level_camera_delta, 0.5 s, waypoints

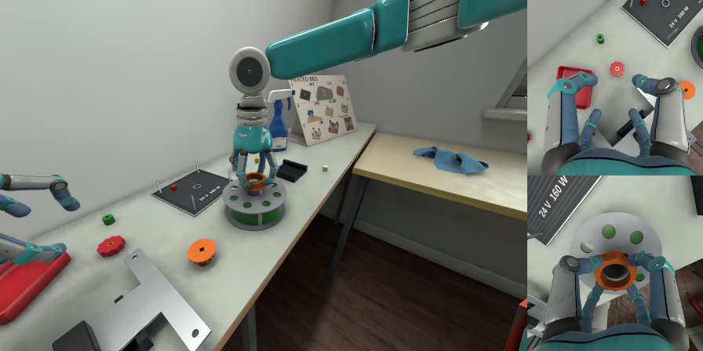R -23 212 356, 0 100 0, 90 0 -44, 47, tips 0 -29 122, 30 0 123, 0 31 122, -31 0 122. L -287 170 158, -10 86 50, 57 -37 74, 65, tips 0 39 123, 40 0 123, 0 -39 123, -39 0 124. Base. Head -32 30. Camera 1238, 0 50 87, 100 0 0

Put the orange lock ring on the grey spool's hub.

R500510500500500500485t500527487i463503479m498462479r537503479 L500500500500500500501t500500500i500500500m500500500r500500500 B500500500 E501500
